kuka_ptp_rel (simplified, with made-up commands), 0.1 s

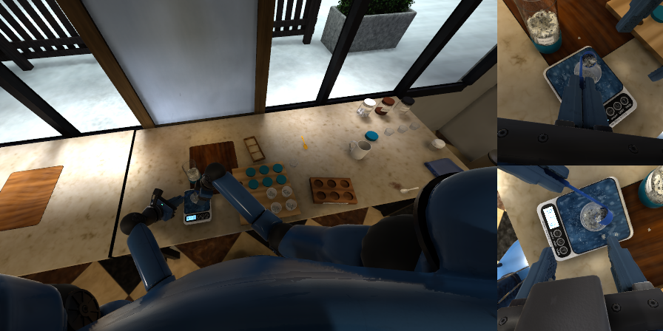R joints -36 15 87 17 -83 -43, 460 139 159, 8 42 -91, 98 -17 0, 66. L joints 27 -12 106 45 -75 104, 460 238 150, 58 -47 -67, -68 -73 -7, 6. Torso joints 770. Base. Head -10 57. Camera 99 -12 922, 53 -10 -84, -18 -98 0

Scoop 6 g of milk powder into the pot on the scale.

L: PTP_REL {A1 0.05, A2 -0.03, A3 0.00, A4 0.03, A5 -0.02, A6 -0.06}
L: GRIP(0.0)
